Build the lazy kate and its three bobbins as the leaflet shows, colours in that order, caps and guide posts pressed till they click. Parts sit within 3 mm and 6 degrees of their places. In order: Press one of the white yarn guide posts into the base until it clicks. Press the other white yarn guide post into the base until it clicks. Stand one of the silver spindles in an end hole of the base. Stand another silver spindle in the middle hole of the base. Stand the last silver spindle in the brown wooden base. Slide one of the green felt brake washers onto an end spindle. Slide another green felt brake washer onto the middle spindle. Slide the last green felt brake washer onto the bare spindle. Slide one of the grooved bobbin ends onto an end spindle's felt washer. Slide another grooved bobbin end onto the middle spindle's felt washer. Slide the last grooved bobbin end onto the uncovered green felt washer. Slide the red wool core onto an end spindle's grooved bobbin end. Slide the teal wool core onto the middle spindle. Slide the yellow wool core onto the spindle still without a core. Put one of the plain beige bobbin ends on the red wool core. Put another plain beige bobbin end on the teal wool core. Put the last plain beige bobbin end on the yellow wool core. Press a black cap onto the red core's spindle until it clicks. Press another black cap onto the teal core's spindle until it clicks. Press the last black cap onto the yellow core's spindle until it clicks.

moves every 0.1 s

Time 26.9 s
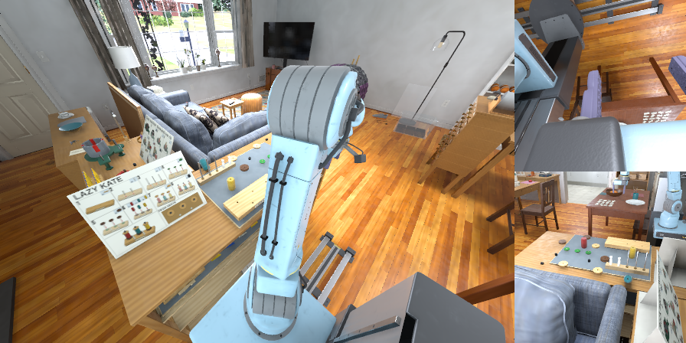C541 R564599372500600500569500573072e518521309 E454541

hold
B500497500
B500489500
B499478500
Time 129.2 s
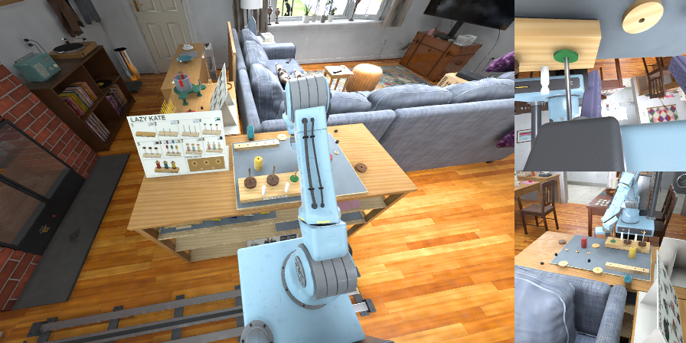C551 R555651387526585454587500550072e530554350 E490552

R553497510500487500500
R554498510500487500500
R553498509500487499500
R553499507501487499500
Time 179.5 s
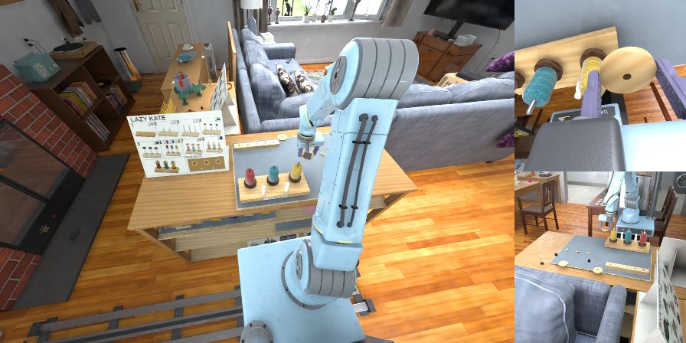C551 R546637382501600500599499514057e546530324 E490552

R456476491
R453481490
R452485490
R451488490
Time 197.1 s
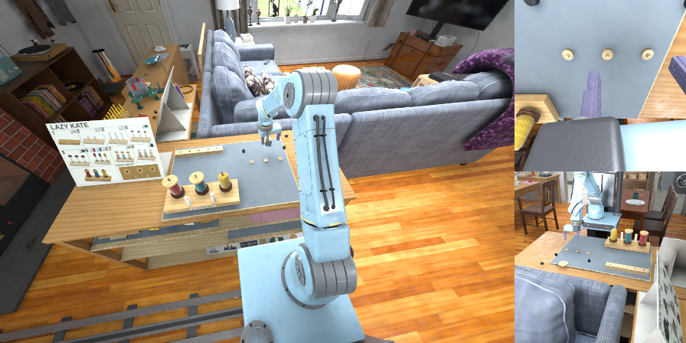C551 R508649415497600507593500536072e530552348 E490552

R498524545497493498500
R498523542497494499500
R499522539497495499500
R498519534498495499500
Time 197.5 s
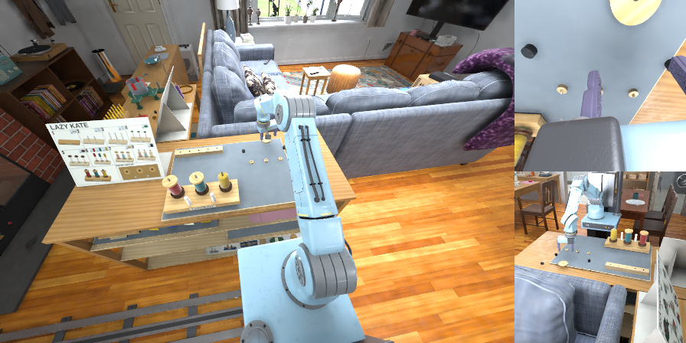C551 R507659434499600501589500545072e527574361 E490552

R498517530499496499500
R498516526
R498512519500499500500
R499508512
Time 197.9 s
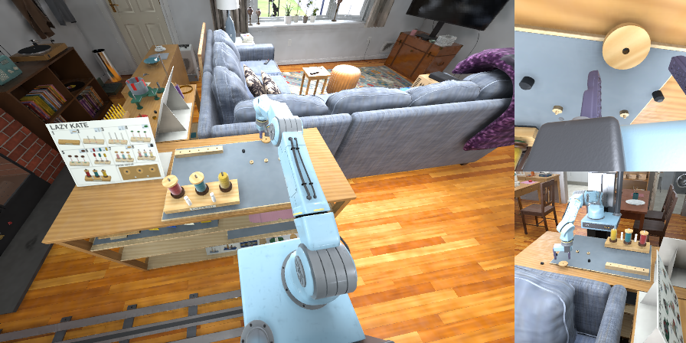C551 R506666445500600500587500548072e524594368 E490552

R500504506
hold
hold
hold
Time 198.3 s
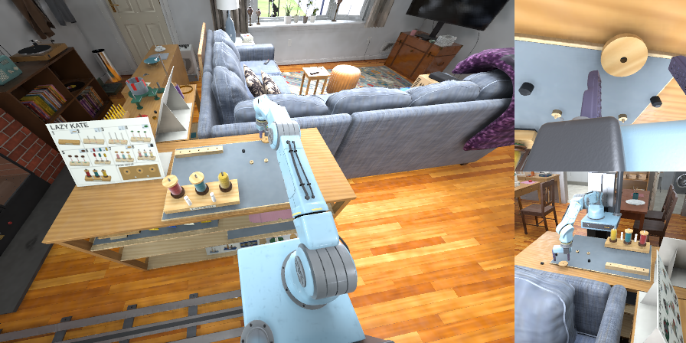C551 R506667446500600500587500549072e524598368 E490552

R500504500
R500509499
R500514499
R500515499
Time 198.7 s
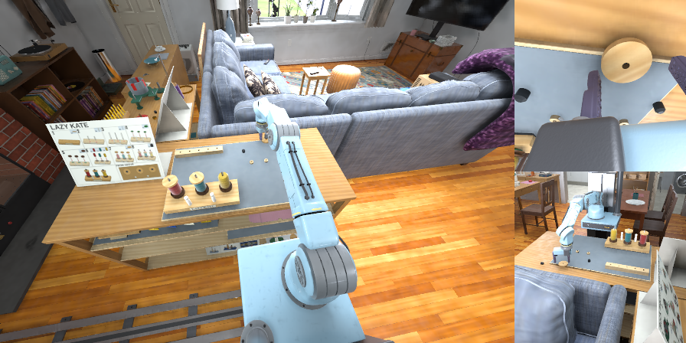C551 R506671446500600500587500548072e524599369 E490552

R500514500
R500510500
R501505500
R502501501
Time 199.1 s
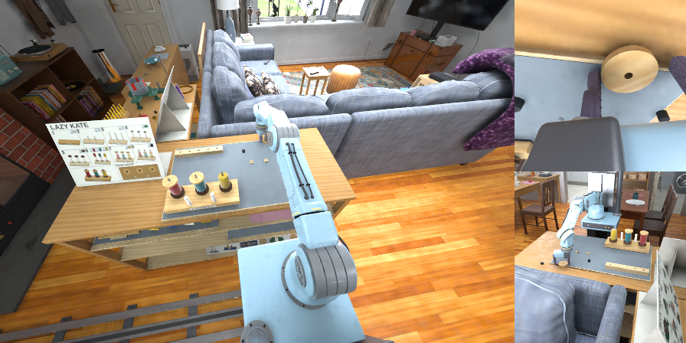C551 R507674446500600500587500548072e524602369 E490552

hold
R500500500500500499476
R500500500
R500500500500500500500
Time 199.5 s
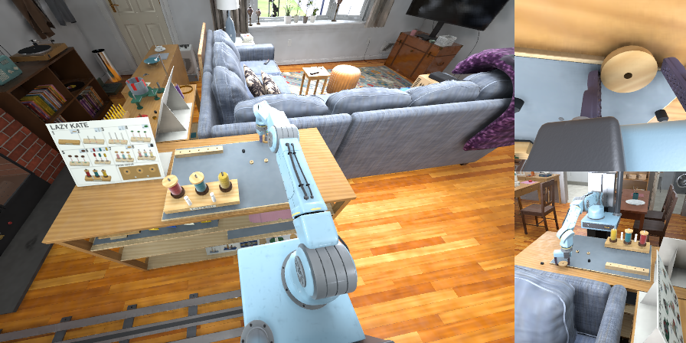C551 R507674446501600500587499548058e524602369 E490552

hold
hold
hold
R500498500
R500493500
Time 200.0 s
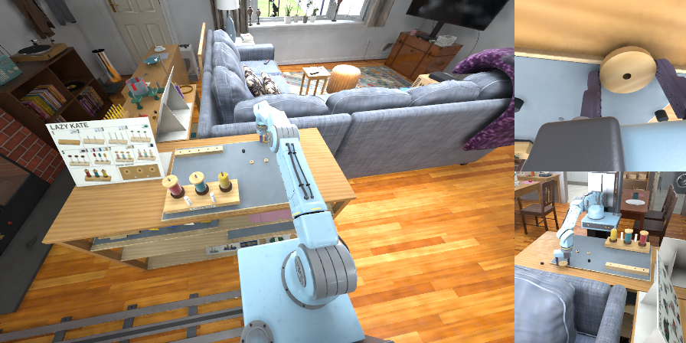C551 R507674446500600500587500548057e524602369 E490552

R497487496
R493482488500501500500
R487478479500502500500
R482476470500503500500
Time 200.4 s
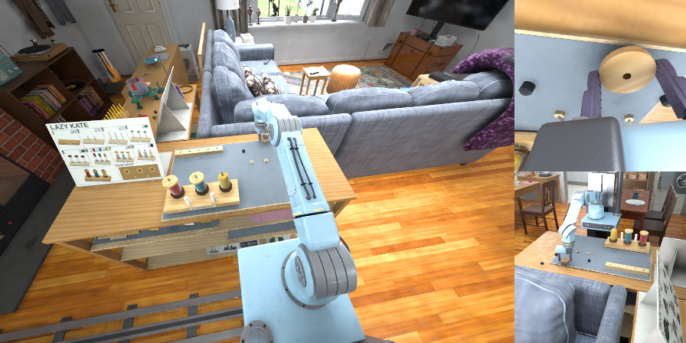C551 R504667441500600500588500547057e523590366 E490552

R478477465500504500500
R476477462499505500500
R476477462499505500500
R476477461500505500500
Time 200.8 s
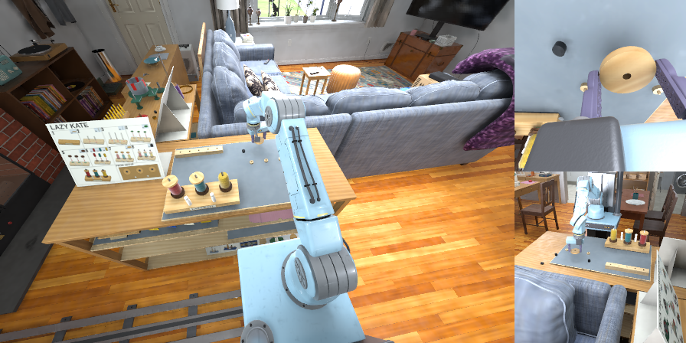C551 R494657425500600500591500541057e519569357 E490552

R476478460500506500500
R476479461499506500500
R475479460499505500500
R475479460499505500500
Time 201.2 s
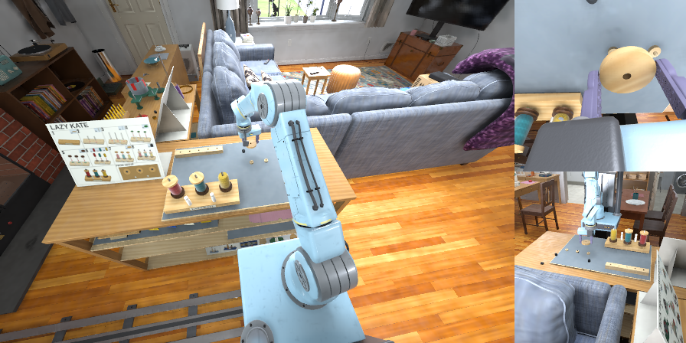C551 R483648408500600500594500533057e514554345 E490552

R475480461500505500500
R474481460500505500500
R475482460499505499500
R474482460499506500500
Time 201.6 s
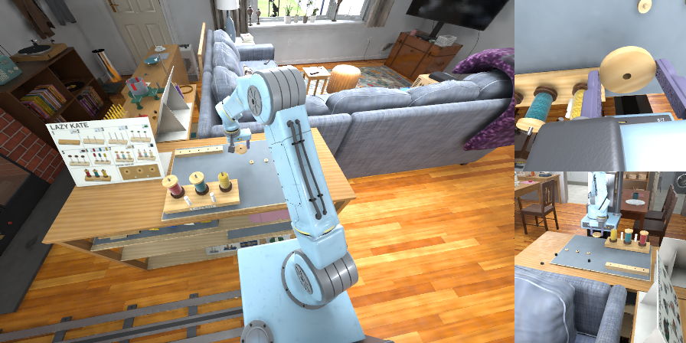C551 R473640390500600500597500525057e509543333 E490552

R474483460500506500500
R475484459500505500500
R476487461500504500500
R478490466500503500500
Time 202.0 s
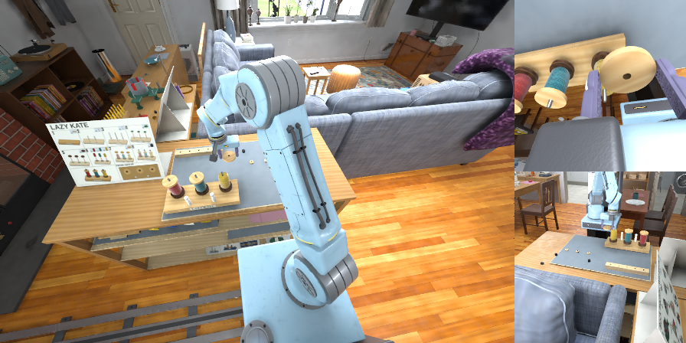C551 R462633373500600500598500517057e505536321 E490552

R483495473499502500500
R489498482
R494500490
R497500496500500500500
